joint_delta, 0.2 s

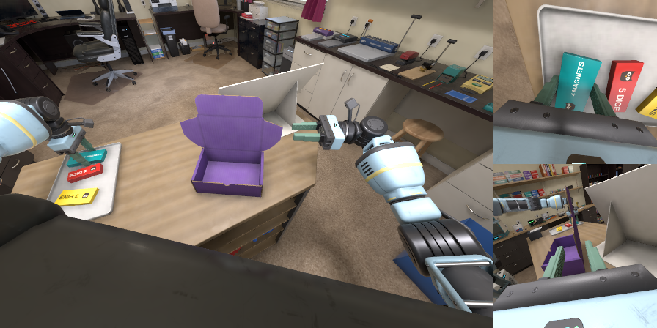R joints 72 18 -32 61 121 -80 -77, 583 -54 170, -13 99 -6, 99 13 -2, 40. L joints 87 67 -71 40 86 -81 -92, 453 712 18, 0 0 -100, -90 -43 0, 59. Torso joints 453. Base. Head 12 51. Camera 160 16 502, 62 13 -78, 21 -98 0

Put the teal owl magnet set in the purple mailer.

R500500500499500500500500 L502496500493499499497491 B500500500
